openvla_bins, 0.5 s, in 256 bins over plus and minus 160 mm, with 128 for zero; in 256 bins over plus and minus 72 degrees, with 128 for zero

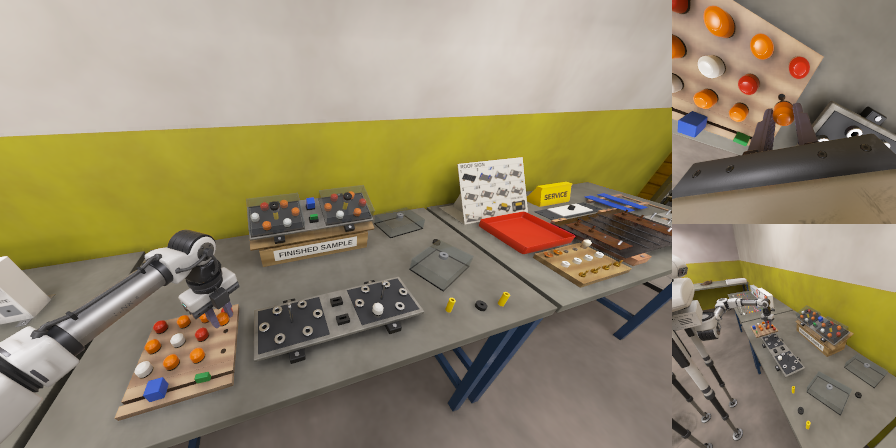R -291 238 571, -1 85 53, 55 -44 71, 26. Base. Camera 579, 0 -85 -53

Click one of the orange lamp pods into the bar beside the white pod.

197 80 108 128 128 128 38 128 128 128
